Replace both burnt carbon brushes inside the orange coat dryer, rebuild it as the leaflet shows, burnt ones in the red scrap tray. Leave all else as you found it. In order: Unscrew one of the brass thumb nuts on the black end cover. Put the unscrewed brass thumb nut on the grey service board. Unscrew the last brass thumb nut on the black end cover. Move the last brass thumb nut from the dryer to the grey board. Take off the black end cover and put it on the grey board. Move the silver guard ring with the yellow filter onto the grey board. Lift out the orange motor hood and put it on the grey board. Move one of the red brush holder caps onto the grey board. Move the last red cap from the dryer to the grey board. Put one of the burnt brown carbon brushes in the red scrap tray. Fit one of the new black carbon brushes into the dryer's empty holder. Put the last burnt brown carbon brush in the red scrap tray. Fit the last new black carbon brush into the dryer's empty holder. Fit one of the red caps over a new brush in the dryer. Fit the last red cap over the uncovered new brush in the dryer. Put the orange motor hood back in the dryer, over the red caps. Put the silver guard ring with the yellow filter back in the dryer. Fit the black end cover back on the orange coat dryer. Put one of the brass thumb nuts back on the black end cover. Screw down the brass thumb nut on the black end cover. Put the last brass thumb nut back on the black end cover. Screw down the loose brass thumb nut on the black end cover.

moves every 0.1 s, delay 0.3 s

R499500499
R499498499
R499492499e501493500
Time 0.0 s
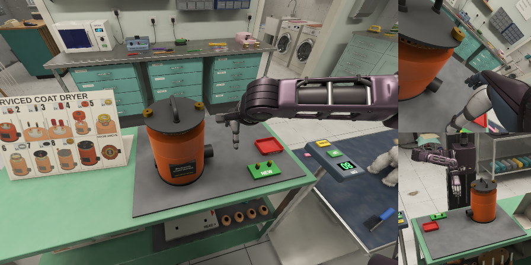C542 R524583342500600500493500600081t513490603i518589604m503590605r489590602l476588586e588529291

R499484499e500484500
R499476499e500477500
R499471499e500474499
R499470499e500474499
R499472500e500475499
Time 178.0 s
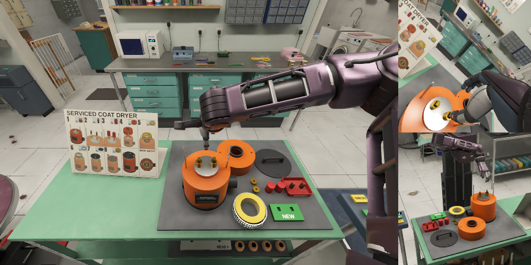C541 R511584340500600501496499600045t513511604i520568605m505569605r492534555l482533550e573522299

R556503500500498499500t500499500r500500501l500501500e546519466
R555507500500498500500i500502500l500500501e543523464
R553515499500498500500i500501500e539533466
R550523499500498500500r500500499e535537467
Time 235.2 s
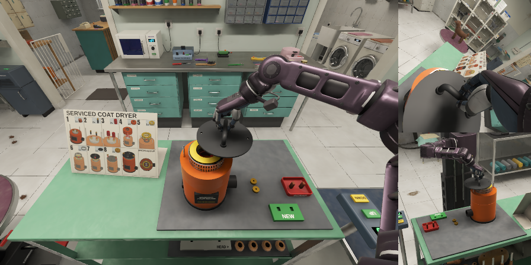C542 R514580344501600500401501512009t513528604i520550605m505550605r492535547l482535543e585540298

hold
hold
R500499499500500500500
hold
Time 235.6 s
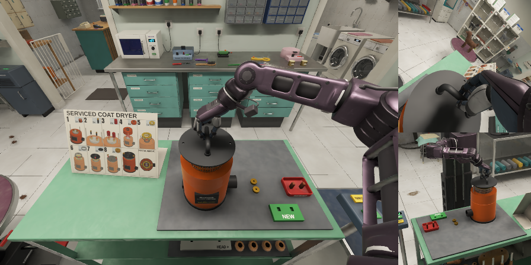C542 R505582340500600500400500500009t513528604i520550605m505550605r492535547l482535543e580540301

R499500499
R499502498499500499500
R500504498t501517494r499501500
R500505498
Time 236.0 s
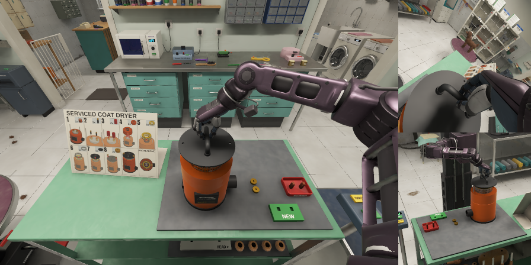C542 R505582340500600500400500500009t513528604i520550605m505550605r492535547l482535543e580540301

R500504499
R499503499
R499502499
hold
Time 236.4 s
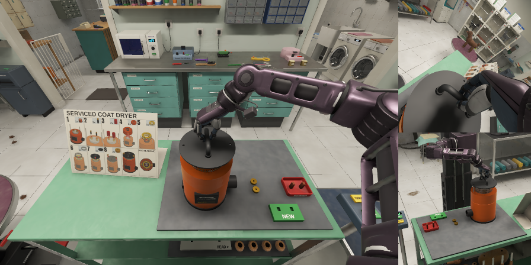C542 R506584340501600499400501500009t512529604i520550605m505550605r491536547l482535543e580541301

hold
hold
hold
hold
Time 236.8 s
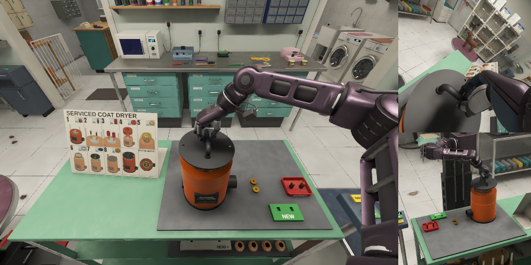C542 R505585340501600499400501500009t512528604i519549605m505550605r491536547l482535543e580542302

R498500499
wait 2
R499497498
R499494498
R499491499
R499491499
R499494499
hold
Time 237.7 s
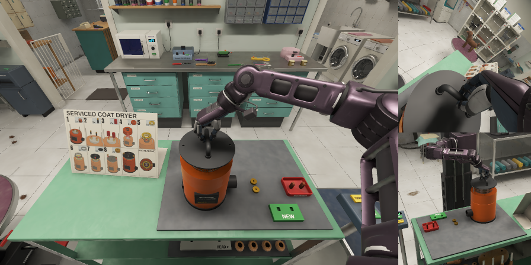C542 R506584340501600499400501500009t512528604i519549605m505550605r491536547l482535543e580541301

hold
R498501498501501499500
R498502498501503498500
R498503498
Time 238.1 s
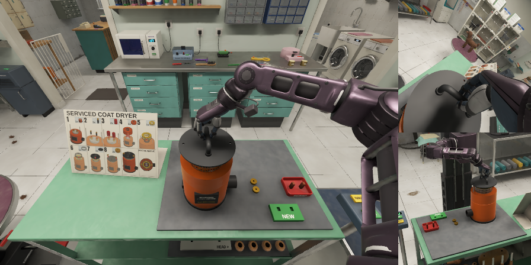C542 R506582340501600499400501500009t512528604i519549605m505550605r491536547l482535543e580541301

R499503498501501499500
R499504499
R499503499
R499502499
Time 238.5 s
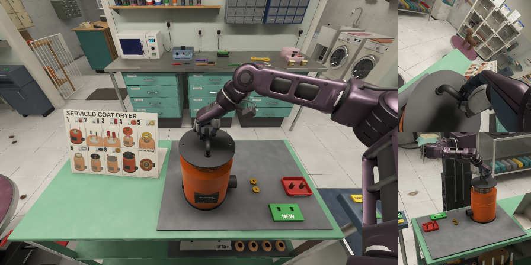C542 R505584340503600500400503503009t512528604i519549605m505550605r491536547l482535543e580540301

hold
hold
hold
R499505498
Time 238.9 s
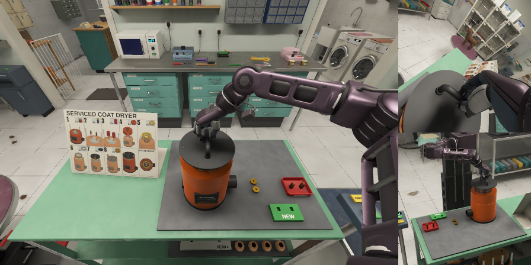C542 R505585340503600500400503502009t512528604i519549605m505550605r491536547l482535543e580541301

R499511499
R499510499t503518493i499492497
R499504499
hold
hold
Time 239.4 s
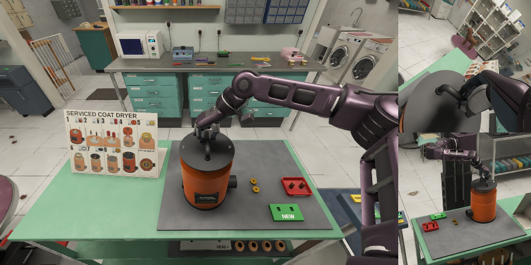C542 R505588340502600500400502503009t512528604i520549605m505550605r491536547l482535543e580542302

hold
R499498499
R499495499
R498493499
R499492498
R499494498
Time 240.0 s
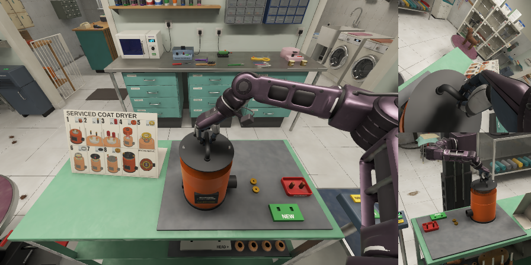C542 R505588340503600500400503502009t512528604i520549605m505550605r491536547l482535543e580542302

hold
R499498499
hold
hold
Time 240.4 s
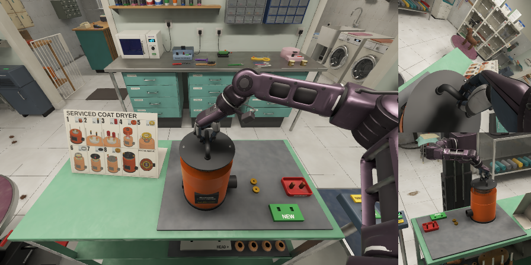C542 R505586340503600500400503503009t512529604i520550605m505550605r491536547l482535543e580542302

R499497499
hold
R500497499
R499499499
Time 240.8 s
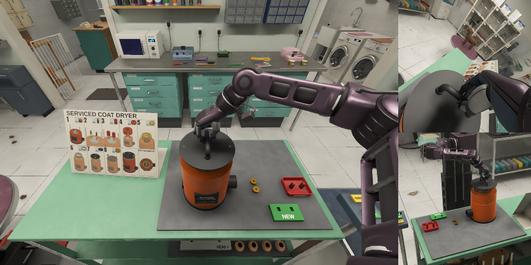C542 R505585340503600500400503502009t512529604i520550605m505550605r491536547l482535543e580542301

R499505499
R499511498e501503500
R499510498e502502499
hold
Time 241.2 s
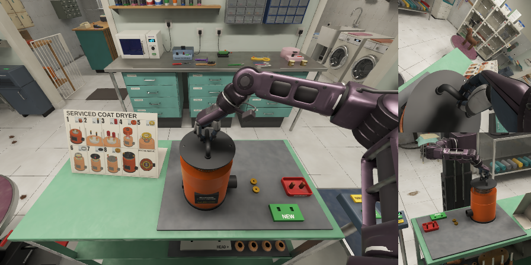C542 R506586340502600500400502503009t512529604i520550605m505550605r491536547l482535543e580542302

Rt503516494i499490497
hold
hold
R500498499
R500495499
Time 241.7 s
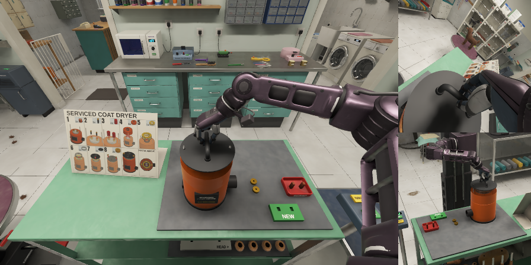C542 R506588340502600500400502503009t513529604i521550606m505551605r491536547l482535543e580542302

R500493499
R499492498
R499494498
hold
hold
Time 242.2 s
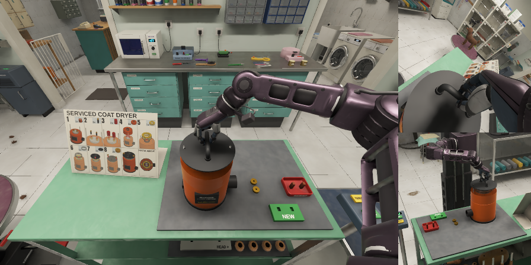C542 R506586340502600500400502503009t513529604i521550606m505551605r491536547l482535543e580541301

hold
R499497499499500502500
R499496500497500503500
hold
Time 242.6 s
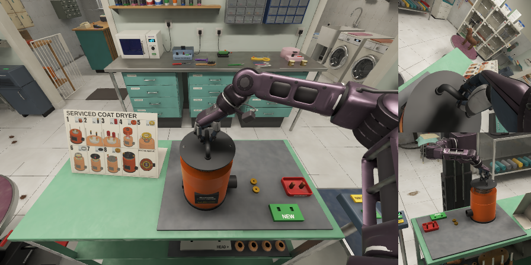C542 R506586340502600500400502503009t513529604i521550606m505551605r491536547l482535543e580541301

R499499499
R499505498
R499511498
R499510499
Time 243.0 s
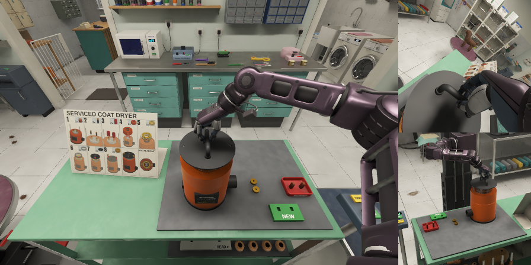C542 R506585340500600498400500503009t513529604i521550606m505551605r491536547l482535543e580542301

hold
hold
hold
Rt501508498i498495499m500496499
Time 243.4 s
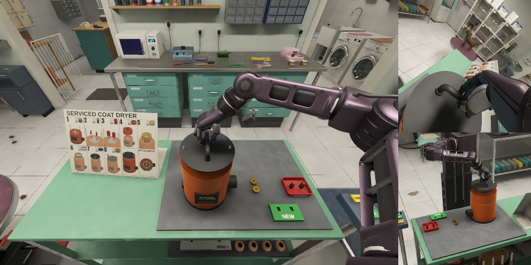C542 R506588340500600498400500502009t513529604i521550606m505551605r491536547l482535543e580544302

R499498499t500501500i500499500m500499500
Rt500498500i500502500m500502500
Rt500496500i501504500m500504500
Rt500494499i500509499m500507499r500500501l500500501
Rt500494500i499507499m500505500r500499504l500499503
Rt500497500i499504499r500499503l500499502
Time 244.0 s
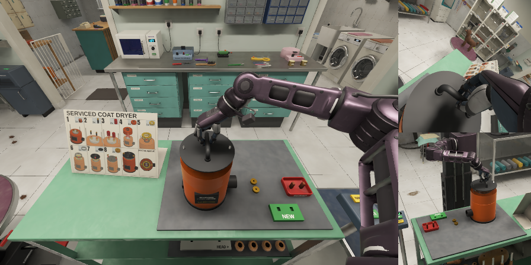C542 R506588340500600498400500502013t513526605i521551606m505552605r491536547l482535543e580544302

R500495498i499500500r500499505l501499504
R504483498l500500503
R514475499500499500500t500493500i499506500m500507500r500499504
R531481499500498500500l500500501e518495486
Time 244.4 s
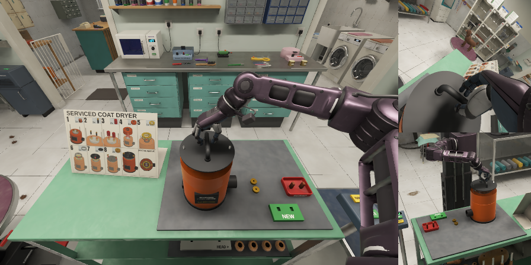C542 R506588340500600498400500502025t513521604i521558605m505558605r491535550l481534546e580543302

R546491499500497500500l501500501e525500481
R555499499501497500500i500502500e529505477
R556503499501497500500e527507477
R555505499500497499500l500499501
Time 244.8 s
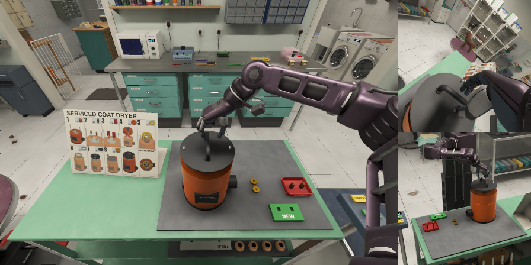C542 R517581340500600498400500500036t513515604i520564605m505564605r491534555l482534549e587542297

R553509500500497499500
R550519499500497499500
R543530499500497499500
R533541498500496499500
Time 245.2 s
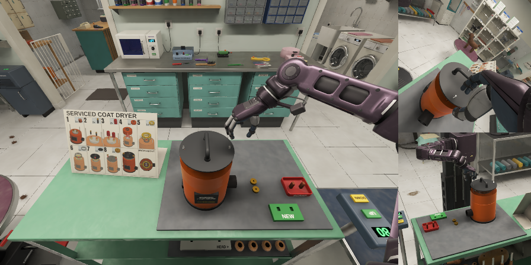C542 R536582340499600499400499497038t513514604i520564605m505565605r491534555l482533550e596545288

R522549497500496499500
R513554497501497499500e503518497
R507556497501497500500e501516499
R505556496501497500500
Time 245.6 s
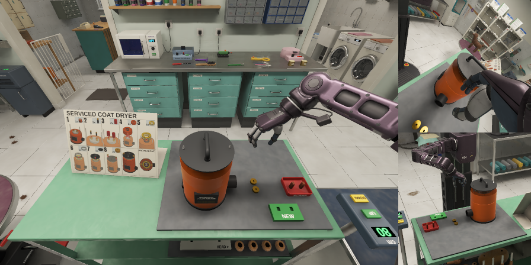C541 R552595340500600499400500492038t513514604i520564605m505565605r491534555l482533550e600552284

R505556496500497500500
R505555497501497499500
R505556497501498499500
R505555497501498500500
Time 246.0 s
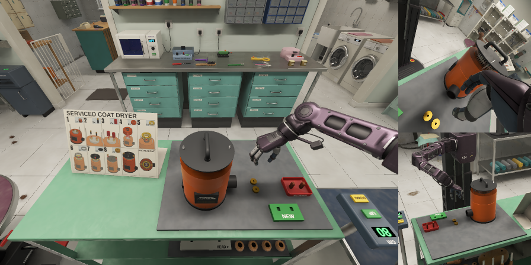C542 R556617338500600499401500488038t513514604i520564605m505565605r491534555l482533550e600559284

R505550497501498500500e490522507
R504540497501498500500e491517505
R503529497501498499500
R501515498
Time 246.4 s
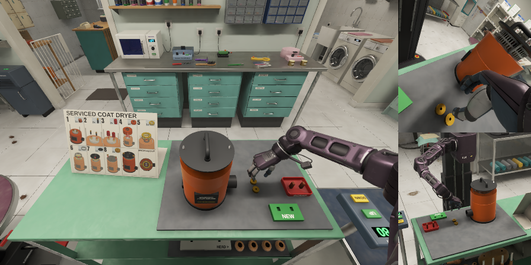C542 R558639338500600500401500485038t513514604i520564605m505565605r491534555l482533550e596569287

hold
hold
hold
R499499499
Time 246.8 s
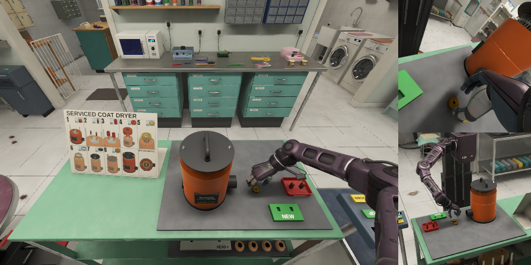C542 R559649337500600500402500482038t513514604i520564605m505565605r491534555l482533550e594573288

R499500499
R499506499
R499514499499501500500
R499519499
R499518500t500504500i500497500m500496500
R499513499t500505500i500495500m500495500
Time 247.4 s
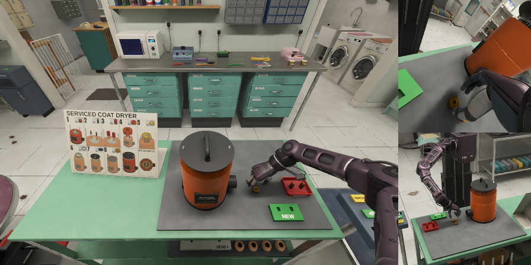C541 R559650337501600500402501482038t513514604i520564605m505565605r491534555l482533550e593574289

R499507499t500505500m500495500
R499503499t500504500i500495500m500495500
Rt500504500i500495500m500495500
Rt500504500i500495500m500495500
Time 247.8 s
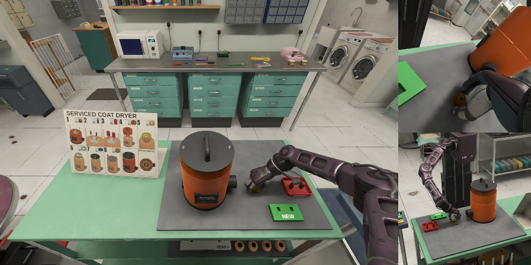C542 R559657337500600499401500483029t513518604i520560605m505560605r491534555l482533550e591578289

Rt500499500i500495500m500495500
Rt500502499i500499499m500499499
Rt501511498i499496499m500496498r500500499l501500499
Rt502520495i499494498m500493497r500500497l501500498
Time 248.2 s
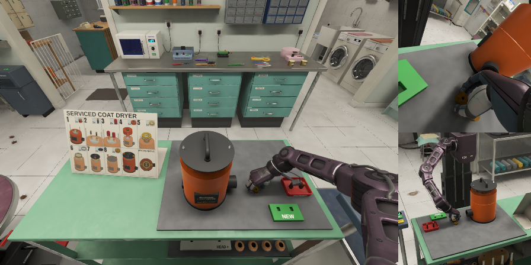C542 R559657337500600500401500483023t513520605i520555606m505555606r491534555l482533550e591578289

Rt502522493i499491497m500491496
Ri499489497m499490496l501500498
R499495499r500500498l501500498
R499481499t501519494i498488497r500500498
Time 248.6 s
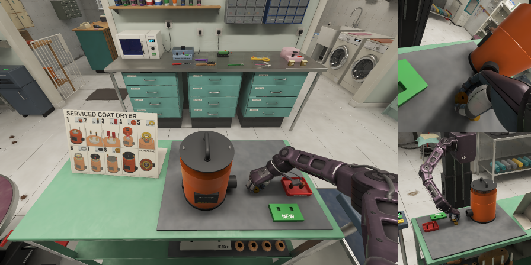C542 R559658337500600500401500483020t513523604i520556605m506555605r491534553l482533548e591578289

R499465500m500490496r500500498l500500498e512479496
R498450501500501501500e515471494
R496443501500502501500r500500498l500500498
R494440501500503500500
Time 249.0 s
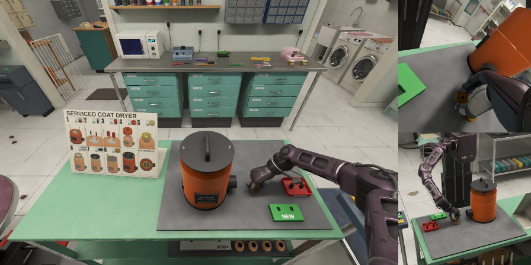C542 R559649337500600500401500483019t513523604i520555606m505554605r492533551l482533546e593574288

R493439501500503500500
R493439502500503500500
R493440502500503500500r500501499l500501499e507476493
R494439502500504500500e505477496
